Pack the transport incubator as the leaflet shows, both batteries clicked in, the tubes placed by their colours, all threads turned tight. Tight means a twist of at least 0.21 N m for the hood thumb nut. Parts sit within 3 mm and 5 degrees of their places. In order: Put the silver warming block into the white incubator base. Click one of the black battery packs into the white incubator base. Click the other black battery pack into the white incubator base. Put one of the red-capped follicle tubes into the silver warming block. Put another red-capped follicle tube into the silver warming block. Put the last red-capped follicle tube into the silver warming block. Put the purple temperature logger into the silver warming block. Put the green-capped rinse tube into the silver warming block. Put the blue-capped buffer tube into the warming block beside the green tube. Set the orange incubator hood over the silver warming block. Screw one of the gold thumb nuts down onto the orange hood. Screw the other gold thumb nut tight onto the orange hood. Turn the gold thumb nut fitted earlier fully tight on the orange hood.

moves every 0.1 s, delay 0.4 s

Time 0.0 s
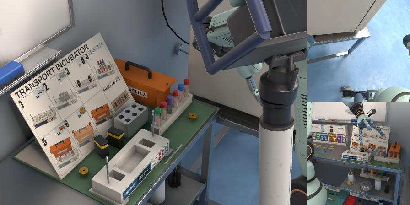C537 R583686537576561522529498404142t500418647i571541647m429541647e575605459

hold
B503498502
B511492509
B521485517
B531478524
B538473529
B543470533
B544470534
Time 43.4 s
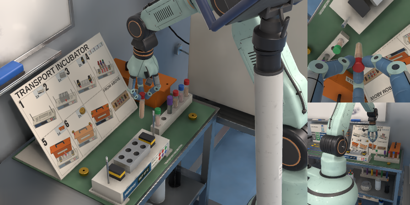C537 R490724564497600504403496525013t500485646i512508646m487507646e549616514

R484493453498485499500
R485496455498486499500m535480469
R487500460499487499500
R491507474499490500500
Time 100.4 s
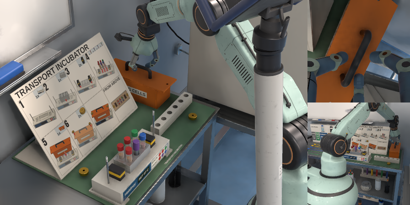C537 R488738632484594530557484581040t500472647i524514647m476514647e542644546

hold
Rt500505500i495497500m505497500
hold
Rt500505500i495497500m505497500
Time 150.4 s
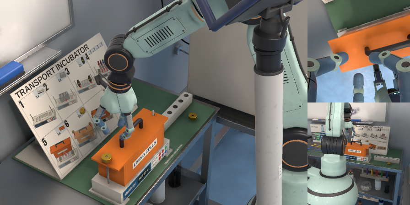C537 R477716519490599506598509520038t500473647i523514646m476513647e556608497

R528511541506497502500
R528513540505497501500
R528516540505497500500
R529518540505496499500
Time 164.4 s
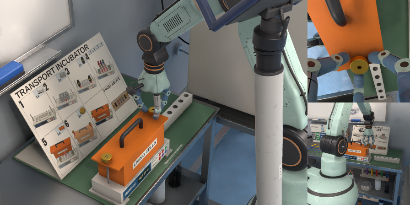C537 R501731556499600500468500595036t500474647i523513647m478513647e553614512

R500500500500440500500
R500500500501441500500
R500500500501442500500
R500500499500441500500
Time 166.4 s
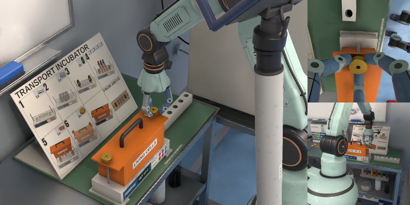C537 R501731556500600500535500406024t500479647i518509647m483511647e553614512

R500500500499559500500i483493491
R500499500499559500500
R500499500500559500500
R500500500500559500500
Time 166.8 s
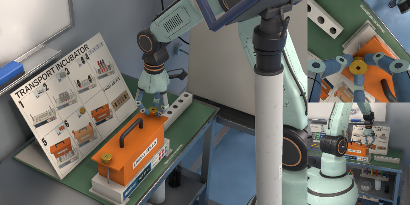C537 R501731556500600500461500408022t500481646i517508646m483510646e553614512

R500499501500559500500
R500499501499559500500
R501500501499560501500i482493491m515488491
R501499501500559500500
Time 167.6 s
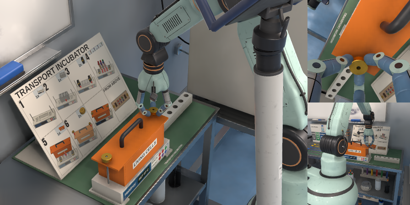C537 R500731556500600500419500558021t500482646i517509646m484511646e553614512

R502499500500560500500
R502499500500559500500
R502499500500559501500i481494491m515487491
R502499499500559501500
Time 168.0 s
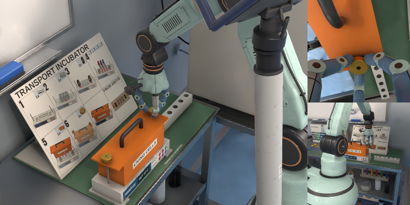C537 R500731556500600500494500600022t500482646i517509647m484511646e552614512

R501499499499559500500
R501499499499559500500
R501499499500559500500
R501499498500555500500
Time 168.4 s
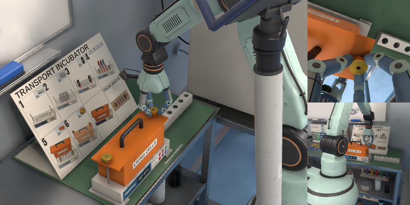C537 R500731557500600500575500567022t500481646i516508647m483510646e553614512

R500499498500534500500
R500499499500513500500
hold
hold
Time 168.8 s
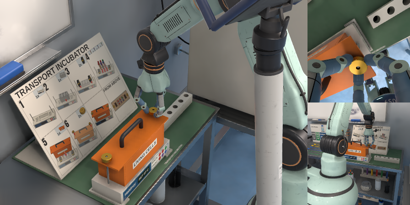C537 R501731557499600500599501484021t500481646i516509647m483509647e553614512

Rt500509496i487496494m512491493
R500500499500498500500t500503499i495499498m504497498
Rt500499500i501500500m499500500
R500500499499494500500t500497500i503501500m497501500
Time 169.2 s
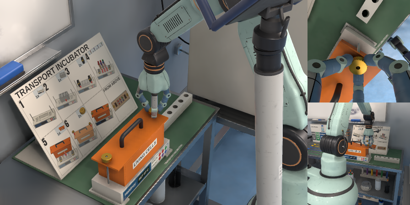C537 R501731557499600500589501454022t500481647i516509647m483509647e553614512

R500500499500475500500t500495500i504502500m496502500
R500500500500454500500t500494500i506504500m495503500
R500500500500444500500i504503500m497502500
R500500500500441500500t500499500
R500500500501441500500m500501500
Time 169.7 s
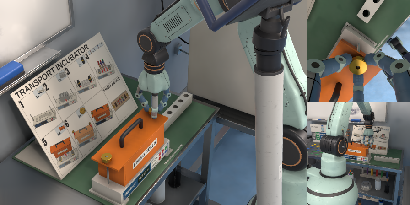C537 R501731557499600500591501458026t500479647i518510647m481510647e553614512

R500500500501440500500
R500500500500440500500
R500500500500441500500
R500500500500441500500
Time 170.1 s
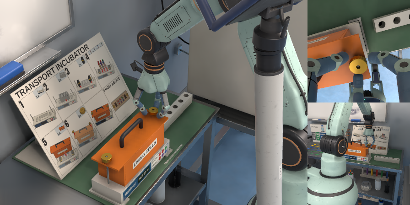C537 R501731557499600500595501533036t500473647i522513647m477512647e553614513

R500500500500441500500
R500500500501442500500
R500500500501441500500
R500500500500441500500
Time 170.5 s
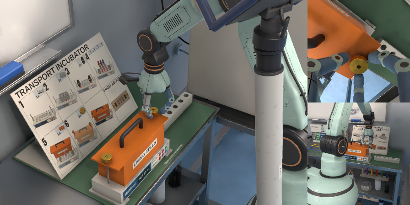C537 R501731557499600500533500594036t500474647i522513647m477513647e553614512

R500500500500442499500
R500500500500441500500
R499500500500441500500
R500500500501441500500
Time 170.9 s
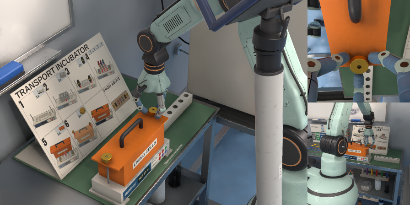C537 R501731557499600500438499578036t500474647i522513647m477513647e553614512

R500500500501441500500
R500500500500441500500
R500500500500441500500
R500500500501441500500
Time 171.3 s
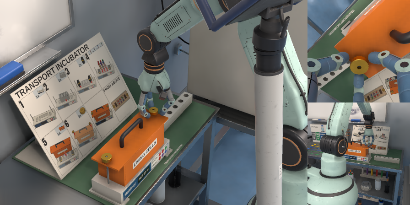C537 R501731557499600500401500512036t500474647i522513647m477513647e553614513

R500500500501441500500
R500500500500440499500
R500500500500440499500
R500500500500441500500
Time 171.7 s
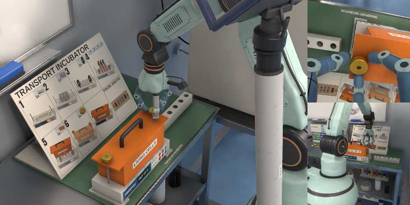C537 R501731557499600500429499430036t500474647i522513647m477513647e553614513

R500500500501444501500t500506500i495497500m505497500
R500500500501465501500
R500500500500489500500t500506500i495497500m505497500
Ri495497500m505497500
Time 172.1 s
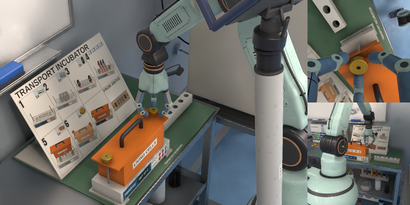C537 R501731557500600500509500400036t500474647i522513647m477513647e552614513

R500500500500506500500t500503499i497498499m503498499
R500500500500525500500t500506497i493496496m508496496
R500500500500546500500t500510495i489494493m512493493
R500500500500557500500t500511495i488494493m512492493
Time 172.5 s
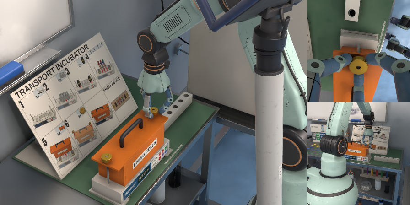C537 R501731557499600500559500419026t500479647i518510647m481511647e553614512

R501499500499558500500t500511495i486493493m513491493
R501499500499558500500t500512494i485493492m514490492
R500499500500559500500t500513494i484492492m515490491
R500499500500560500500
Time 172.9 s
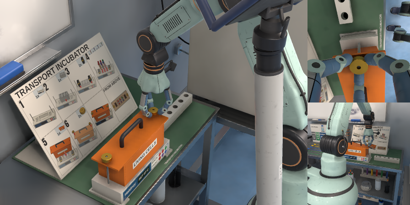C537 R500731557500600500525500403023t500480647i517509646m483511647e553614512

R500499500500559500500
R500499500499559500500
R500499500499559500500
R500499500500560500500
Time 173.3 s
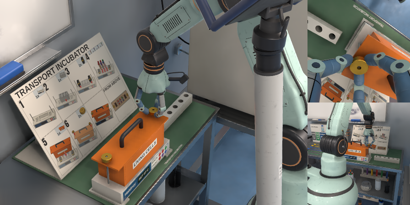C537 R501731557500600500441500419022t500481646i517509646m483510646e552614513

R500499500500560500500
R500499500500560500500
R500499500500560500500
R500499500500559501500
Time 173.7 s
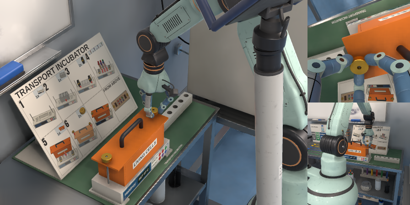C537 R501731557500600500400500505022t500481646i517509646m484510646e552614513

R500498500500560501500
R500498500500559500500
R500499501500560500500
R500499501500559500500
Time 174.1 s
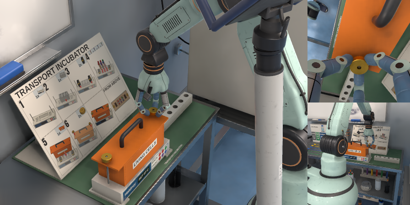C537 R501731557500600500442500581022t500481646i517509646m484510646e552614513

R500498500500560500500
R500498500500559500500
R501499500500558501500
R501499500500558501500
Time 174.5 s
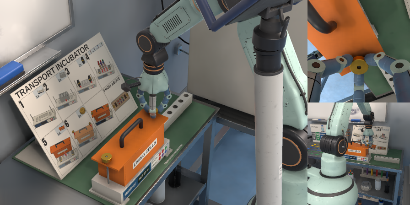C537 R501732557500600500528500596022t500481646i517509646m483510646e552614513

R501498501500560500500i483493491m514490492
R501498501499559500500
R501498500499556500500
R501498500500535500500
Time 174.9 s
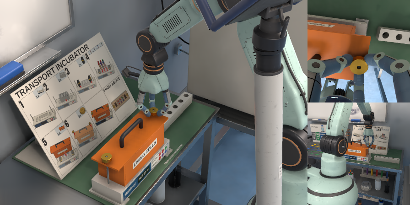C537 R500732556500600500587500549022t500481646i517509646m483510646e552614512

Ri485492492
R500498500500502500500
hold
Rt500511495i488493493m513493493
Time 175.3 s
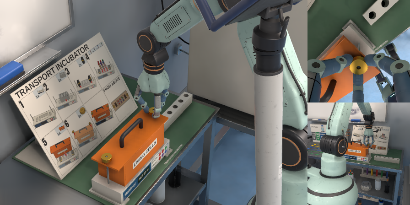C537 R501731557499600500594501465022t500481646i516510646m483509646e553614513

Rt500509496i490494495m511495495
hold
R501497500
hold
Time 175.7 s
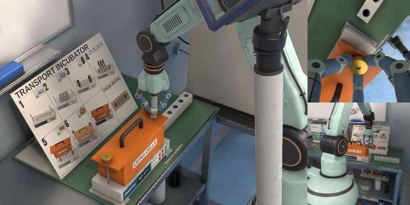C537 R500731557499600500589501455022t500481646i516510646m482509646e552614513

Ri489493494m513493494
Rt500511495i488492493m514493492
Rt500512494i486491492m516492491
Rt500513494i485491492m517492491
Rt500507497i492495496m508496496
R500497499500499500500t500499500i500501500m500500501
Rt500498500i502501500m498501500
R501498499500499500500t500496500i503502500m496502500
R501499499500486500500t500495500i505502500m496503500
R500500500500464500500m497503500
R500501500501448499500
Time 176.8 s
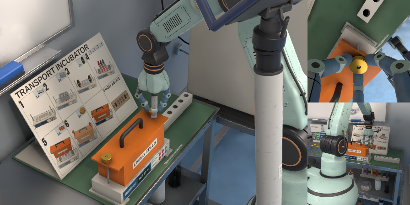C537 R500731557499600500589501455026t500479647i518511647m481510647e553614512

R500501500501442500500i501501500
R500500500500441500500
R500500500500440500500
R500500500500441500500
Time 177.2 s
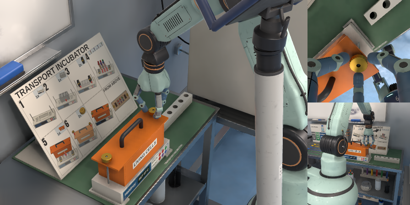C537 R501731556499600500599501490035t500474647i522512647m478512647e553614512

R500500500500441500500
R500500500500442500500
R500500500500442500500
R500500500500441500500
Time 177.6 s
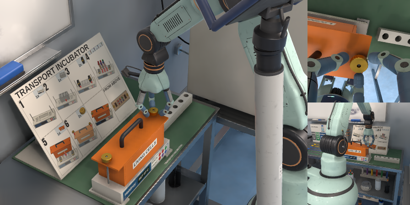C537 R501731556500600500570500571036t500474647i522513647m478513647e553614512

R500500500501442500500
R500500500501442500500
R500500500500440500500
R500500500500441500500
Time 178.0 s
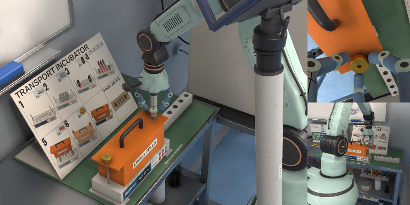C537 R501731556500600500488500599036t500474647i522513647m478513647e553614512

R500500500500442500500
R500500500501442499500
R500500500501441500500
R500500500500440500500
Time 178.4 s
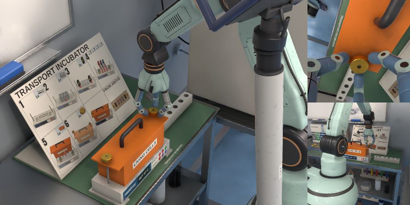C537 R501731556499600500415499553036t500474647i522513647m478513647e553614512

R500500500500442500500
R500500500501441500500
R500500500501441500500
R500500500500440499500
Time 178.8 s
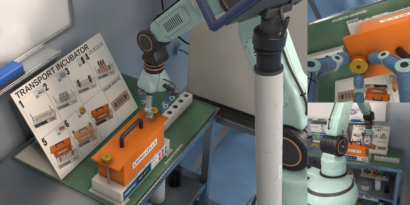C537 R501731556499600500405499468036t500474647i522513647m478513647e553614512

R500500500500441499500
R500500500500440500500
R500500500500441501500
R500500500501453500500t500505500i496497500m505497500
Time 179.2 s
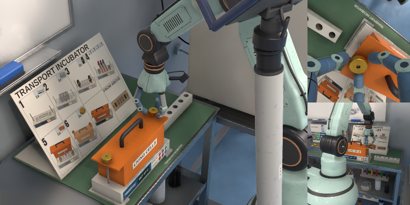C537 R501731556500600500475500403036t500474647i522513647m478513647e553614512

R500500500501478500500
Rt500505500i496497500
Rt500505500i495497500m505497500
R500500500500514500500t500501500i495498500
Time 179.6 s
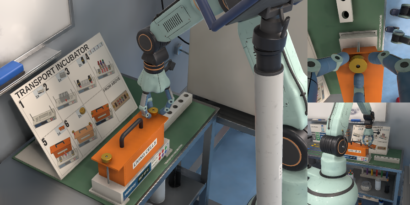C537 R501731556500600500549500413035t500474647i522513647m478513647e553614512

R500500500500537500500t500505498i494497497m506497497
R500500500499553500500t500510495i489494493m511493493
R500500500499557500500t500514493i484491490m516489490
R500499500500559500500
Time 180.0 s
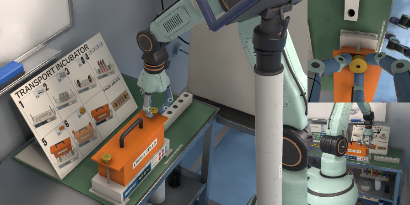C537 R501731556500600500556500417025t500479647i518510647m482510647e553614512

R500499500500560500500i486492492m514489491
R500499500500559500500
R501499500500559500500
R501499500500558500500
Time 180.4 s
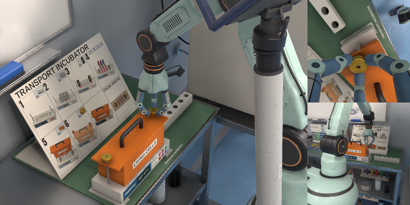C537 R501731556500600500481500402022t500481646i516509646m484511646e553614512

R501499500499559500500
R501498500499559500500
R501498500500560500500
R501499500500560500500
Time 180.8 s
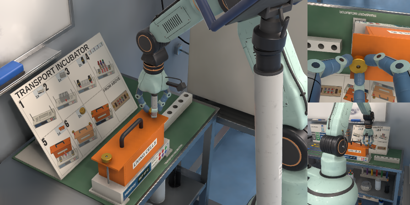C537 R500731556500600500407500463022t500481646i516510646m484511646e553614512

R501499500500559501500i486491492m514487491
R501498500500560501500
R501498499499559500500
R501498499499559500500
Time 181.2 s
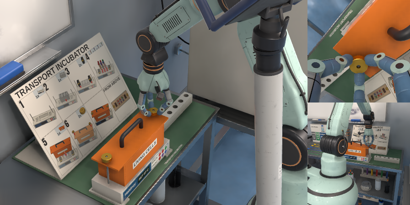C537 R500731557500600500408500539022t500481646i516510646m484511646e552614512

R501498499500560500500
R501498499500560500500
R501498499500559500500
R500498499500560500500
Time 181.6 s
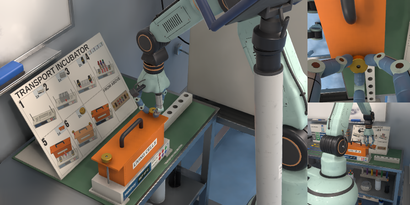C537 R500731557500600500472500596022t500481646i516510646m484511646e553614512

R500498499500559500500t500512495m513487492
R500498499500559501500
R500498499500559501500
R500498499500559500500
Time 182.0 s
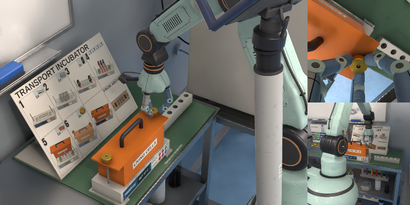C537 R501731557500600500559500581022t500481646i516509646m485510646e553614512

R500498499499560500500
R500498500500547500500
R500498500500523500500
hold
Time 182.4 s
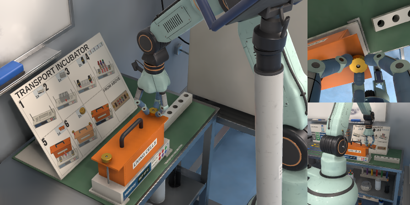C537 R501731557500600500600500506022t500480646i516509646m484510646e553614512

Rt500513494m513487491
hold
Rt500507497i493496496m507493496
R499499500500499500500t500500501i500499500m501500500
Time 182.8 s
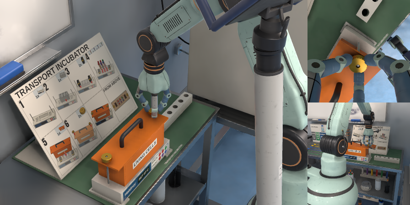C537 R501731556500600500589500454022t500480646i516509646m484510646e553614512

Rt500498500i502501500m498501500
R500499500500499500500t500496500i503502500m497502500
R500499500500486500500t500495499i504502499m495502499
R500500500500464500500i504502500m495502500
R500500500500448500500t500498500
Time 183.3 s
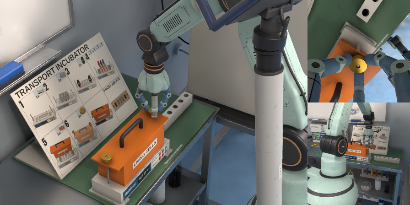C537 R501731556500600500589500455025t500479647i518510647m483511647e553614512

R500500500501442500500
R500500500501440500500
R500500499500440500500
R500500500500440500500
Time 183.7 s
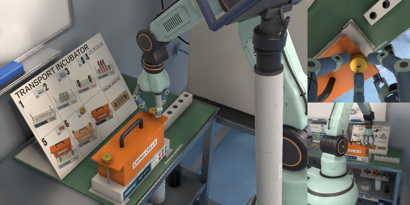C537 R501731556500600500599500488034t500474646i521512646m478513646e553614512

R500500500500441500500
R500500500500441500500
R500500500500440500500
R500500500500441500500
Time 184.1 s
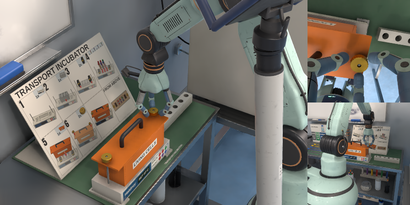C537 R501731556500600500571500570036t500474647i522513646m477513647e553614512

R500500500501440500500
R500500500501441500500
R500500500500441500500
R500500500500442499500
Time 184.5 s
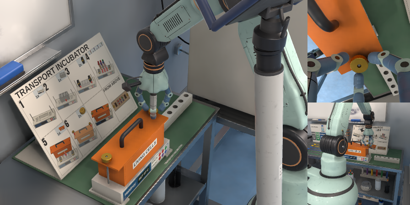C537 R501731556500600500478500598036t500474647i522513646m477513647e553614512

R500500500500440499500
R500500500500440500500
R500500500500441500500
R500500500501441500500
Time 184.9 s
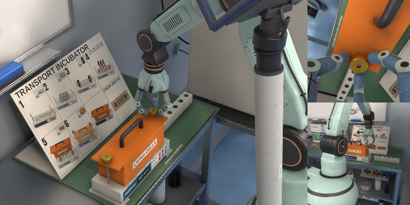C537 R501731556499600500416499554036t500474647i522513646m477513647e553614512

R500500500501440500500
R500500500500440500500
R500500500500441500500
R500500500500441500500
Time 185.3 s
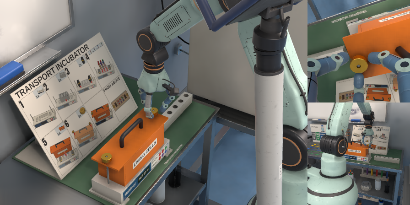C537 R501731556500600500405500469036t500474647i522513646m477513647e553614512

R500500500501440500500
R500500500501440500500
R500500500500441500500
R500500500500453500500t500505500i492495500m509495500
